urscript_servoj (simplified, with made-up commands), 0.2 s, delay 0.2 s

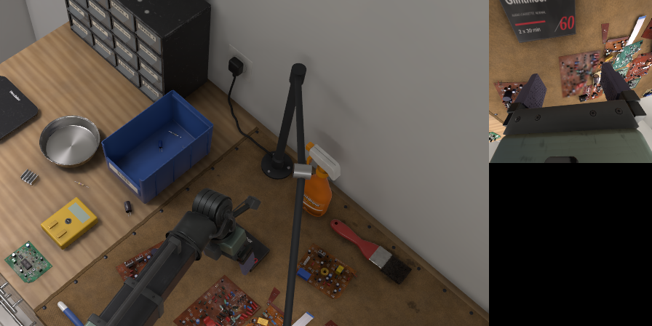R joints -12 72 101 -16 -90 1, 621 70 107, 6 -28 -96, 18 -94 28, 94. Torso joints 593. Camera 132 -307 1517, 42 32 -85, 70 -71 8
servoj([-0.2110, 0.072, 0.101, -0.2855, -1.5735, 0.0242])
rq_move(1)
set_torso([0.593])

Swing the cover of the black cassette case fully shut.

halt
